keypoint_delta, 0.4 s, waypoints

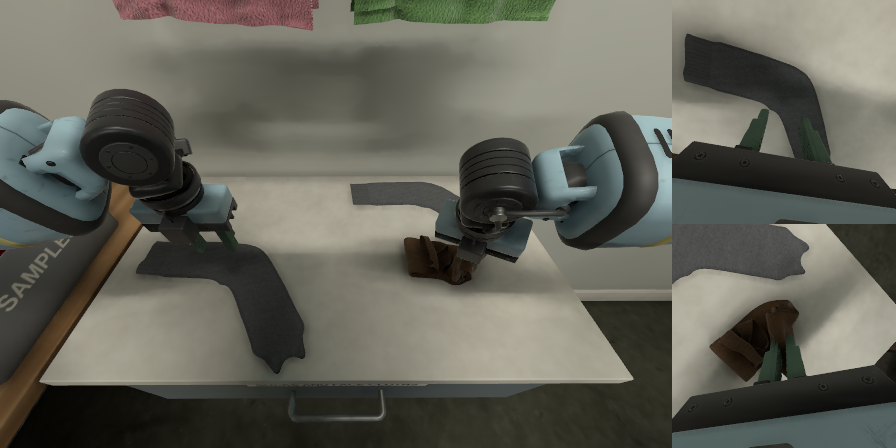R 238 369 259, 31 93 19, 81 -16 -56, 8. L -200 336 258, 0 99 13, 100 0 1, 42. Base. Head 0 48. Camera 1221, 0 74 67, 100 0 0

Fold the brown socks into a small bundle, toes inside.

R465507515525495489520489502 L501500500 B500500500
